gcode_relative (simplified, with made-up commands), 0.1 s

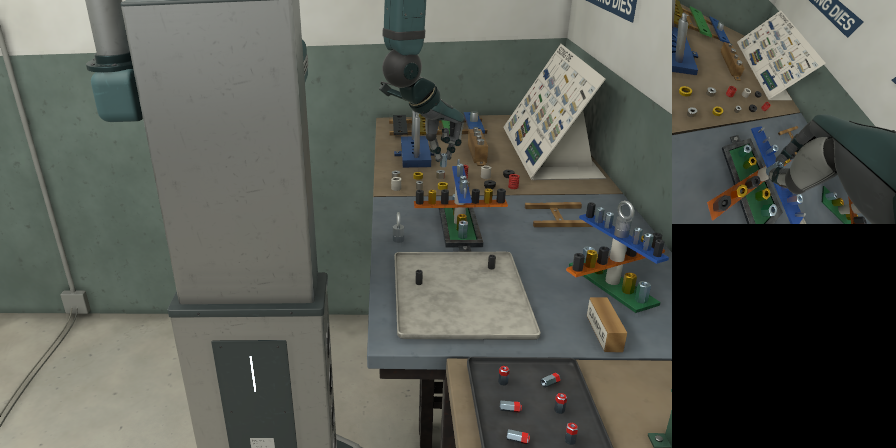R 263 -377 172, -1 0 -100, 45 -89 0, 1, tips 15 35 124, 16 58 126, 7 44 63. Base. Camera -1009 -222 662, 89 6 -46, 5 -100 -4

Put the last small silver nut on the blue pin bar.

G91 G1 X7.3 Y-8.6 Z-1.7 A0.2 B0.0 C0.3 S0.0
